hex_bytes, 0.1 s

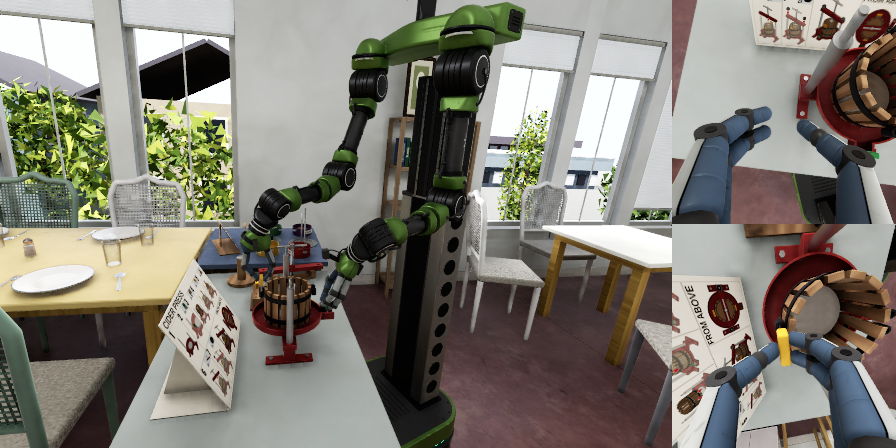R -213 448 967, 12 99 2, 97 -12 20, 8, tips 0 -12 145, 12 12 146, -12 13 146. L -5 444 826, -47 87 -15, -22 5 97, 27, tips 0 23 145, 12 -22 147, -12 -21 146. Base. Camera 1386, 1 27 96, 100 -5 0

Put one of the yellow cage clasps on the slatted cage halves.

7F67F7841800800800FFF800800800800800800800800800800800800800800800C7C800800800800800800800800800800800800
